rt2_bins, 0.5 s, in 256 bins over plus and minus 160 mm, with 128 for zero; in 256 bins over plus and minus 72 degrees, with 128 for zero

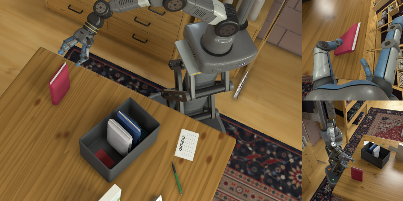R -7 -646 1136, 42 -70 -57, -86 -51 -1, 65, tips 0 -39 123, 95 0 110, 0 39 123, -95 0 110. Camera 967 -814 2554, -43 25 -87, 33 94 11

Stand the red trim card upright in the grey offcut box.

0 125 125 126 128 127 128 122 128 128 128 128 128 128 128 128 128 128 128 128
